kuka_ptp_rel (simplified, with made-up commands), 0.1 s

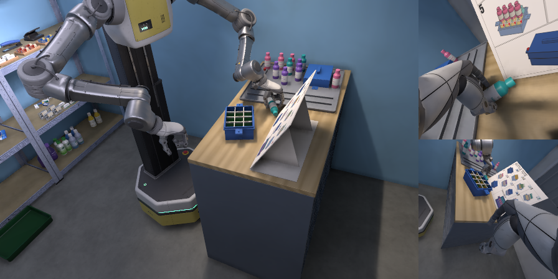R joints 35 71 -55 108 94 -43 -40, 551 -327 981, 0 0 -100, 34 94 0, 31, tips 13 18 134, 16 83 135, 7 47 80, -11 44 71. L joints 35 46 -76 95 12 -77 116, 594 295 846, 0 0 -100, -75 -66 0, 28, tips 14 -20 134, 17 -82 135, 7 -47 80, -11 -43 71. Torso joints 912. Base. Camera 1272 -845 1700, -56 54 -62, 75 66 -11

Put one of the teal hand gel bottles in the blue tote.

R: PTP_REL {A1 0.01, A2 -0.02, A3 0.00, A4 -0.05, A5 0.03, A6 -0.02, A7 -0.04}
L: GRIP(24.6)
L: SET_thumb({thumb_x 0.6, thumb_y -2.4, thumb_z 0.0})
L: SET_index({index_x 0.0, index_y 2.4, index_z 0.0})
